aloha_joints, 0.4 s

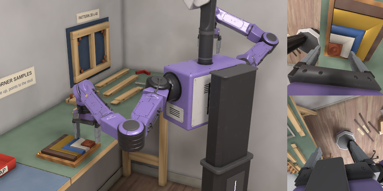R joints 160 76 53 114 56 150 -139, 370 -356 282, 0 0 -100, -90 -43 0, 94. L joints 110 132 79 137 -52 -127 -12, 239 481 55, 0 0 -100, 88 48 0, 91. Torso joints 728. Base. Camera -996 1087 761, 75 -55 -36, -59 -81 0
[1.911, 2.310, 1.370, 2.384, -0.905, -2.211, -0.202, 0.97, 2.800, 1.331, 0.933, 1.988, 0.970, 2.621, -2.425, 1.00, 0.728, 0.000, 0.000, 0.000]

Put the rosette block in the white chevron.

[1.755, 2.252, 1.713, 2.373, -0.572, -2.346, -0.063, 1.00, 2.800, 1.330, 0.934, 1.987, 0.970, 2.621, -2.424, 1.00, 0.728, 0.000, 0.000, 0.000]
